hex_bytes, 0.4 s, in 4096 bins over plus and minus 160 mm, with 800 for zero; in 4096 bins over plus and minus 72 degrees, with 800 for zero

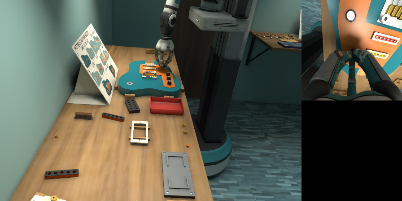R 111 526 1370, 0 100 0, -76 0 64, 5, tips 0 -10 147, 10 -3 147, 6 9 147, -5 9 147, -9 -3 147. Base. Camera 600, 4 49 87, 100 -7 0

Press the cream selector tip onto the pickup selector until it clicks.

8007FB850800800800FFF8008008007FD80C7FE800800800800800800800800800800800800
